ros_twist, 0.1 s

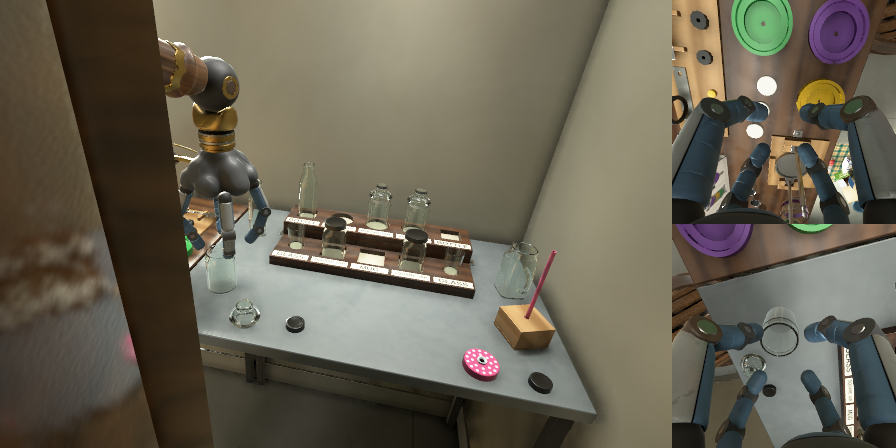R 508 41 118, 0 0 -100, 43 -90 0, 74, tips 0 -47 179, 46 0 179, 0 46 179, -46 0 179. L 574 355 167, 0 0 -100, -71 -71 0, 59, tips 0 39 179, 40 0 179, 0 -39 179, -39 0 179. Base. Camera -99 -190 493, 88 3 -47, 7 -99 7

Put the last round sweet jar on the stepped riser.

right_twist: {linear: {x: -0.008, y: 0.010, z: -0.002}, angular: {x: 0.00, y: 0.00, z: 0.07}}
right_gripper: {position: 0.074}
right_thumb: {thumb_x: 0.000, thumb_y: 0.000, thumb_z: 0.000}
right_index: {index_x: 0.000, index_y: 0.000, index_z: 0.000}
right_middle: {middle_x: 0.000, middle_y: 0.000, middle_z: 0.000}
right_ring: {ring_x: 0.000, ring_y: 0.000, ring_z: 0.000}
left_twist: {linear: {x: 0.000, y: 0.000, z: 0.000}, angular: {x: 0.00, y: 0.00, z: 0.00}}
left_gripper: {position: 0.059}
left_thumb: {thumb_x: 0.000, thumb_y: 0.000, thumb_z: 0.000}
left_index: {index_x: 0.000, index_y: 0.000, index_z: 0.000}
left_middle: {middle_x: 0.000, middle_y: 0.000, middle_z: 0.000}
left_ring: {ring_x: 0.000, ring_y: 0.000, ring_z: 0.000}
cmd_vel: {linear: {x: 0.000, y: 0.000}, angular: {z: 0.00}}
